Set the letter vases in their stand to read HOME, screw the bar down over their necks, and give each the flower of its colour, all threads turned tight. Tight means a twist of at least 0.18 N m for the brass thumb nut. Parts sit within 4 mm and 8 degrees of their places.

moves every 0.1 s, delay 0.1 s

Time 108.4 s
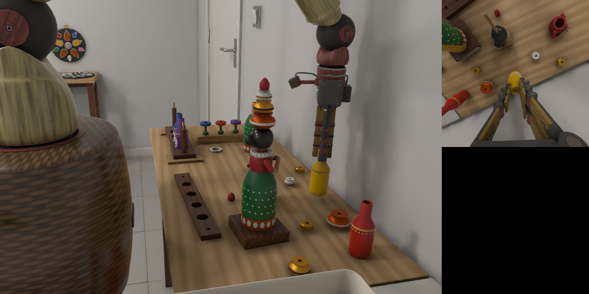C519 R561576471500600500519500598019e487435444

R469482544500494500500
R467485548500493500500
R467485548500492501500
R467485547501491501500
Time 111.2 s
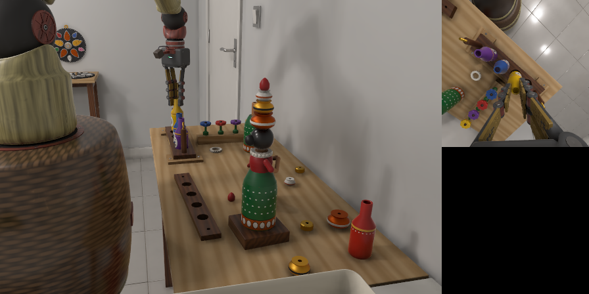C519 R461575581500600500417500556019e437441499

R499500499500500500500
hold
hold
R500502498500504500500
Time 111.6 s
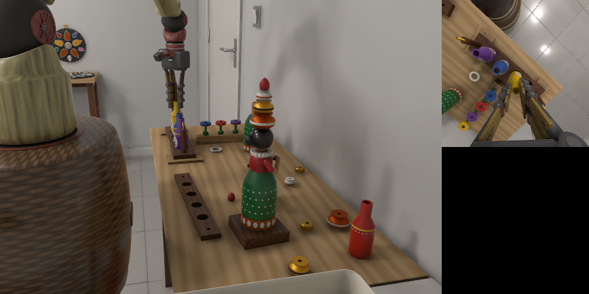C519 R461575581500600500417500556019e437442500

R501505497500507500500
R501509497501505500500
R500510498501503500500
R499511498
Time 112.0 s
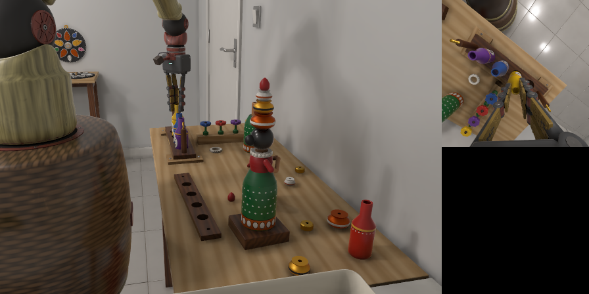C519 R462580581499600500422499562019e438444501

R499509499
R499504499
hold
hold
R499499499500500500517
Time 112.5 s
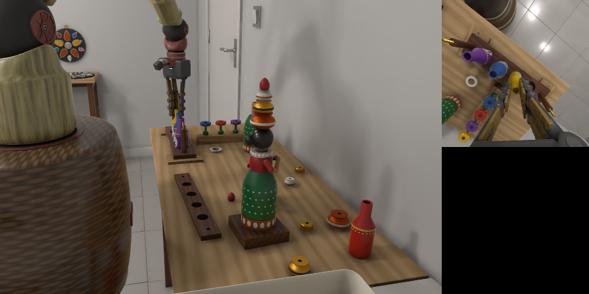C519 R462582581499600500422499562019e439446502

hold
hold
hold
R499498498
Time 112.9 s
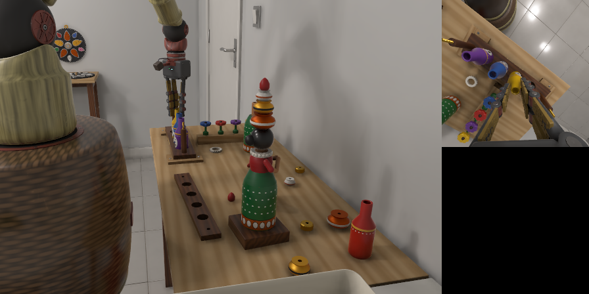C519 R462583581499600500422499562033e439446502

hold
hold
hold
R499490499
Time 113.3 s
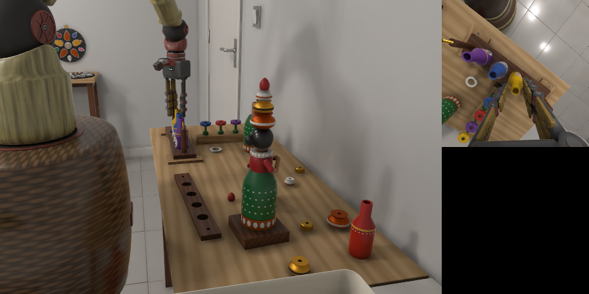C519 R462583581499600500422499562036e439446502

R500481499
R501472497501502500500
R503470492500503500514
R513475477500506500500
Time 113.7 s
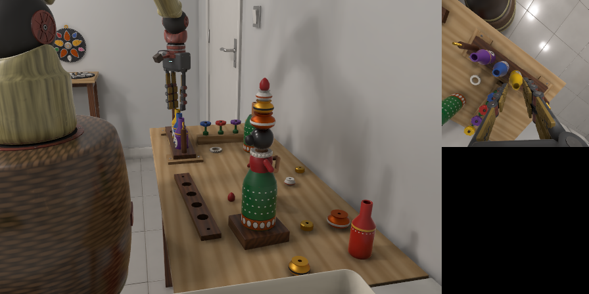C519 R462573579499600501423499564036e438439497

R523485461500509500500
R530491451500512500500
R532492448499513500500
R532494447499515500500
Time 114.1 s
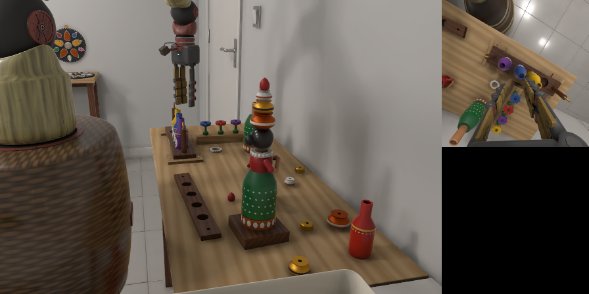C519 R475568560499600501435499576050e443430485

R532494447499518499500
R532494447499521499500
R532494447499524499500
R532494447499527500500
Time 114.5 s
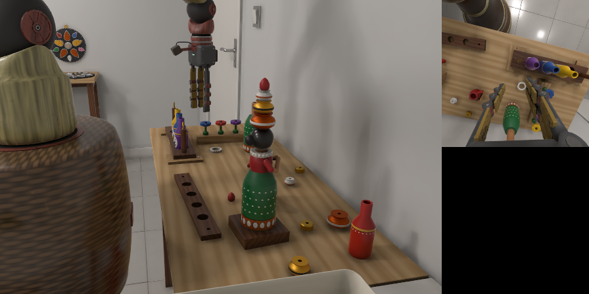C519 R489566537500600501461499592050e448424472

R532494446499530500500
R533494447499533499500
R533494447499535499500
R533494447499537500500
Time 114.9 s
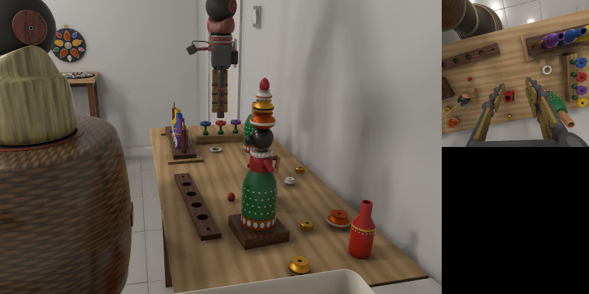C519 R503564514500600501509499600050e453419460

R533494447499540500500
R532495446499541499500
R532494447499542499500
R532494447498542500500
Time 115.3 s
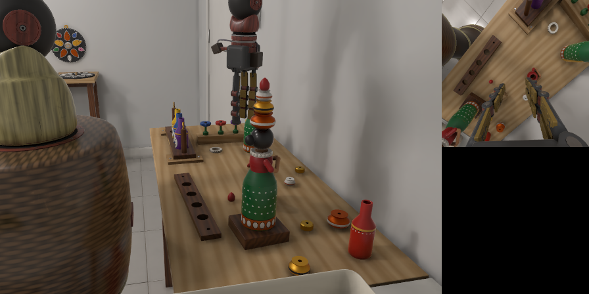C519 R518563492500600501565499576050e458417449

R534494447498542500500
R534494447499541499500
R533494446499539499500
R533494446499537499500
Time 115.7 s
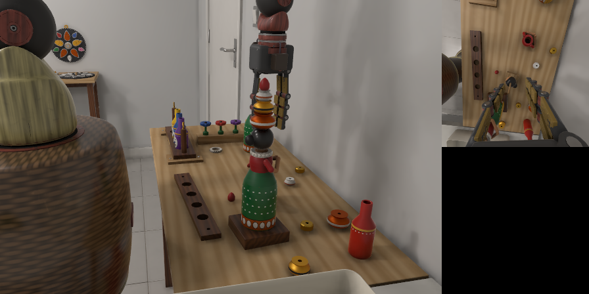C519 R532561469500600501597500525050e464417439

R533494447499535499500
R533494447499532499500
R534494447499529500500
R534494447499526500500
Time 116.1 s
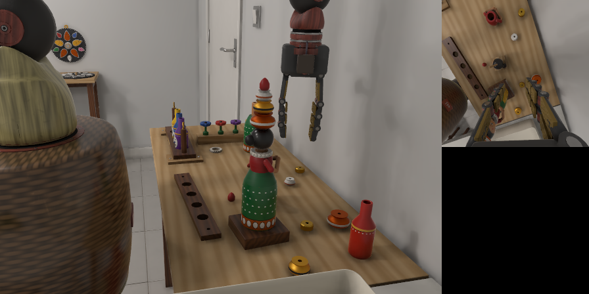C519 R547559446499600501597501477050e470419429

R534495447498523499500
R534494447498520499500
R533495447499517499500
R530506451500515499500
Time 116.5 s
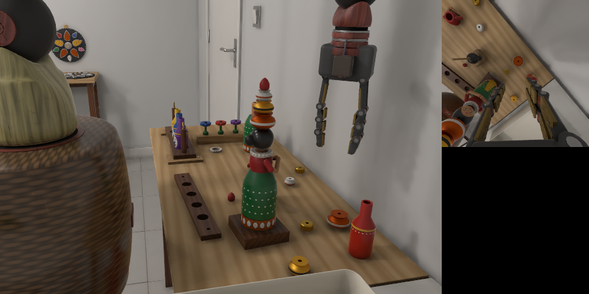C519 R561557423500600500585501448050e478423419

R526517459499513500500
R515530476499510500500
R506536492499508499500
R500531500499505499500
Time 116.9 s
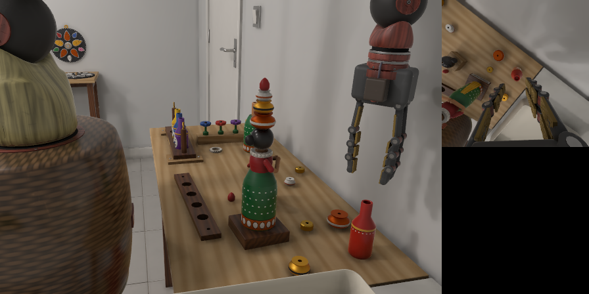C519 R569569411499600501576501435050e488432414

R500519502499503499500
R499508502
R498502501500500499500
hold
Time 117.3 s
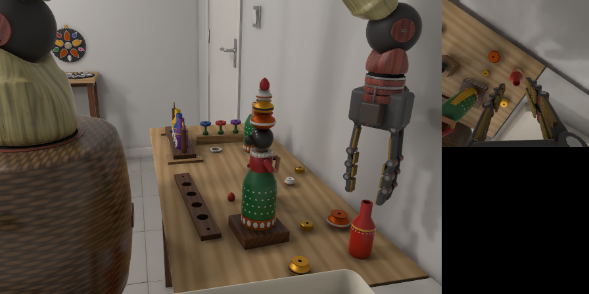C519 R569575411500600500574500433050e490435414

hold
hold
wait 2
R499498501
hold
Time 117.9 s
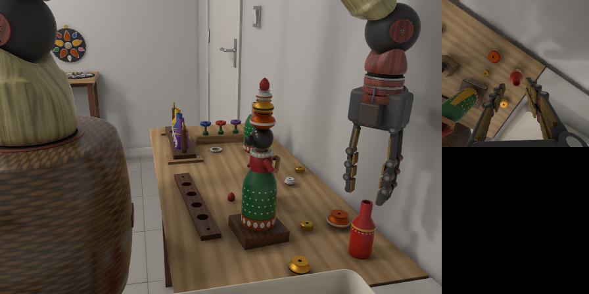C519 R569575411500600500574500433050e490435414

hold
hold
R501503500500495500500
R502507500500489500500
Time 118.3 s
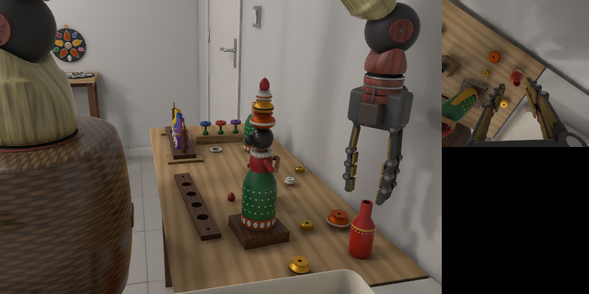C519 R569575412500600500576500435050e491435414

R502512500500488500500
R502515500500490500464
R500516500500494500500
R500513500
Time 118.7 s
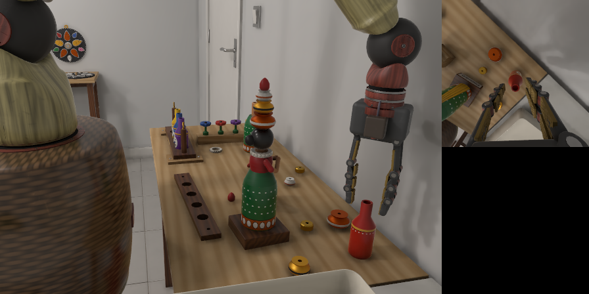C519 R570582412499600500585501447050e494439414

R499507500
hold
hold
hold
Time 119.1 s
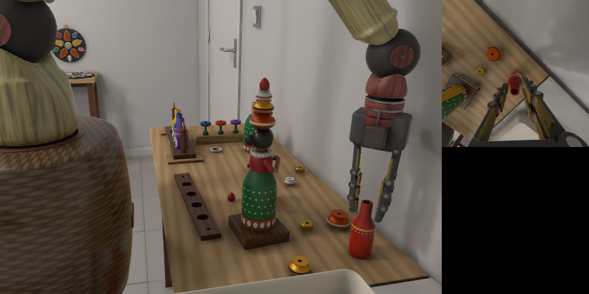C519 R570584412500600500585500447026e495441414

hold
hold
hold
R498490501500499500490
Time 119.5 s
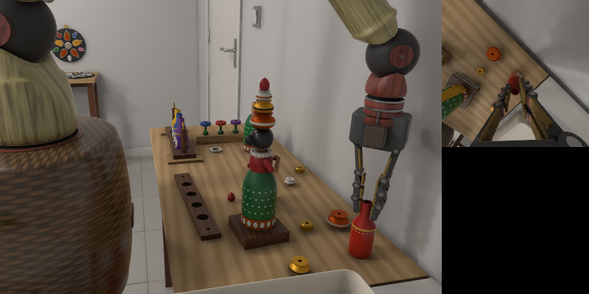C519 R570584412500600500585500447020e495441414

R497482503500498500490
R492475513500496499490
R485473525500494500500
R478474539500491500500
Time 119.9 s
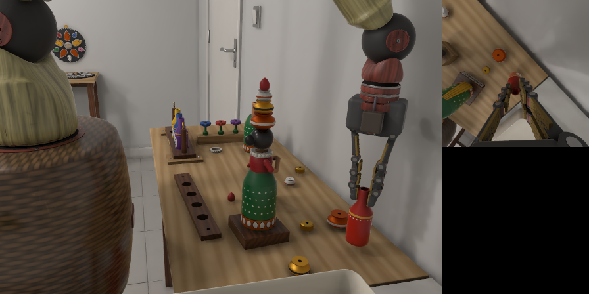C519 R567576417500600500588500452020e489434417

R472478549500489500500
R469481553500487501500
R469481554500485501500
R470482553501482501500
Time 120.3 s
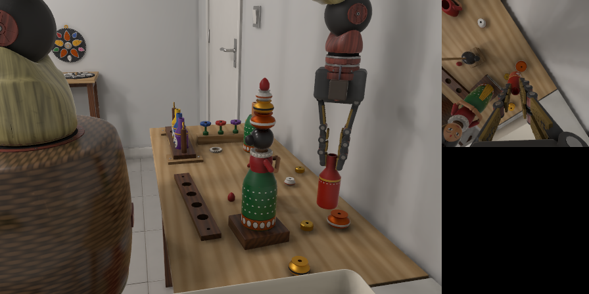C519 R555567440501600499595499470019e479425428

R469482552501480501500
R469482552501478501500
R469483553501475501500
R469483553501472501500
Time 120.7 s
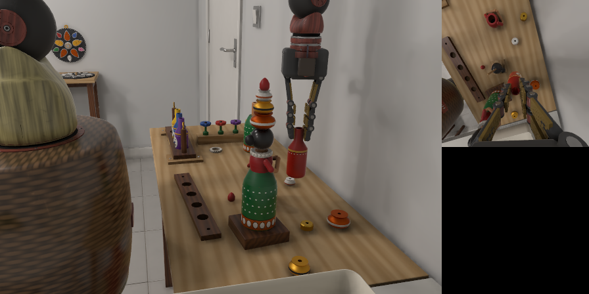C519 R541560463501600499600500503019e468419437

R468484552501469501500
R468485552501466501500
R468485552501465501500
R468486552501463501500
